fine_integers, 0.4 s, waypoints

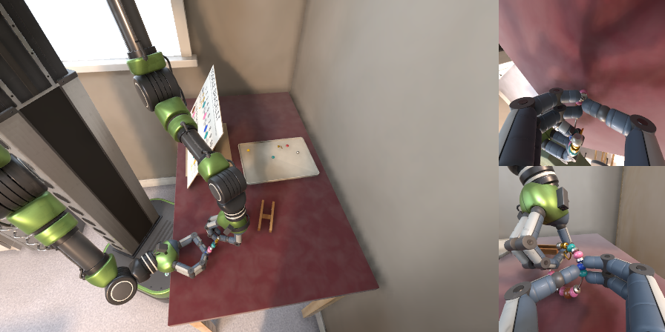R 448 -122 51, 91 41 -2, 41 -91 4, 5, tips 0 -11 129, 12 10 130, -12 11 130. L 450 -61 31, -38 -21 -90, 93 -10 -37, 0, tips 0 9 129, 12 -10 131, -12 -5 130. Base. Camera 625 -303 732, -20 61 -77, 94 35 2
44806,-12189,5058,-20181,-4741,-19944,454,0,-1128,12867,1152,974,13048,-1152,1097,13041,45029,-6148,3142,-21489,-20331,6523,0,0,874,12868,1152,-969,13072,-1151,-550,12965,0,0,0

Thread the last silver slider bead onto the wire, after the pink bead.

44811,-12199,5058,-20183,-4745,-19944,0,0,-717,12689,1151,675,12948,-1151,497,12741,45027,-6149,3142,-21489,-20331,6524,0,0,656,12749,1151,-483,12791,-1151,-537,12971,-2,7,-1
